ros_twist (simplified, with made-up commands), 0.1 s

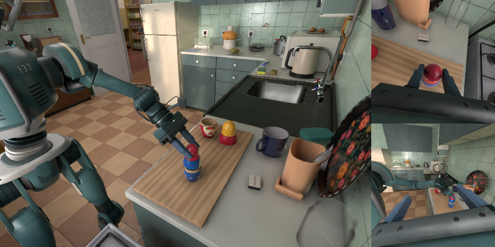R 328 -82 383, 18 98 -7, 95 -16 26, 110. L 572 238 131, 70 8 -71, 12 -99 0, 42. Camera 821 -163 514, -47 71 -52, 85 53 -4

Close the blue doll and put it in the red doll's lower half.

right_twist: {linear: {x: 0.000, y: 0.000, z: 0.000}, angular: {x: 0.00, y: 0.00, z: 0.00}}
right_gripper: {position: 0.110}
left_twist: {linear: {x: -0.003, y: 0.004, z: -0.024}, angular: {x: 0.00, y: 0.00, z: 0.00}}
left_gripper: {position: 0.029}
